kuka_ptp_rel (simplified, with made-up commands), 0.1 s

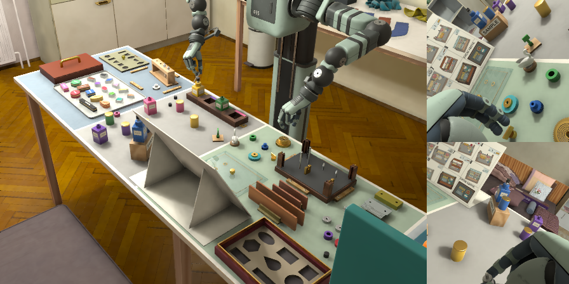R joints 122 16 44 118 22 25 4, 483 8 165, -4 42 -91, 100 9 0, 1, tips 12 29 105, 13 49 106, 5 37 57, -9 35 51. L joints 125 95 47 102 47 -5 -103, 428 450 110, -1 -1 -100, -94 35 0, 25, tips 13 -20 104, 20 -59 106, 5 -58 105, -8 -34 55. Torso joints 743. Base. Camera 1495 1325 942, -53 -64 -56, -77 64 0

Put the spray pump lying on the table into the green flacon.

R: PTP_REL {A1 -1.92, A2 1.12, A3 0.46, A4 0.69, A5 -3.88, A6 1.48, A7 -1.48}
R: GRIP(0.0)
L: GRIP(25.6)
